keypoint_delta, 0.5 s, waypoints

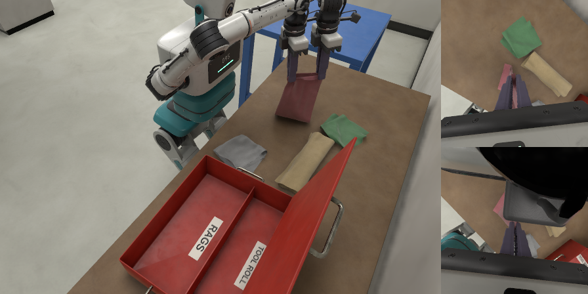R 255 649 876, 12 99 -5, 18 -8 -98, 3. L 362 650 895, 12 99 -6, 19 -8 -98, 10. Base. Camera 904, 0 76 65, 100 -1 0

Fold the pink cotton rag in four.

R520472496500501487519495485 L506472533516496494502500479 B500500500
